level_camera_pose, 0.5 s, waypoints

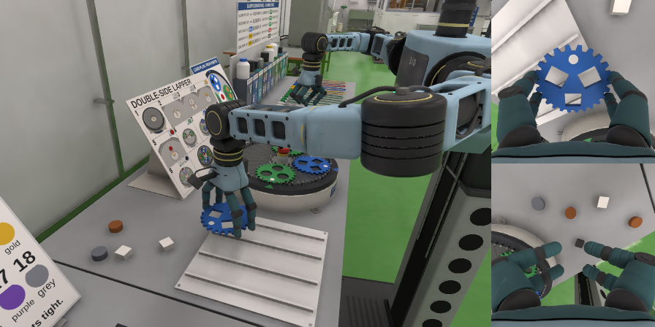R 233 350 1120, 0 100 0, 83 0 55, 26, tips 19 -21 109, 19 21 109, -19 21 109, -19 -21 109. L -28 424 560, -1 100 0, -64 0 76, 98, tips 19 57 132, 19 -57 133, -19 -58 132, -19 58 132. Base. Camera 503, 1 47 88, 100 -3 0
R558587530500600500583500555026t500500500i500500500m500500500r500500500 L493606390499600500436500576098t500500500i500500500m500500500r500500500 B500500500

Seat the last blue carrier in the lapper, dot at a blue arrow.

R558587530500600499583500555026 L501595441500600501490499600084t500488502i500520503m500522503r500478503
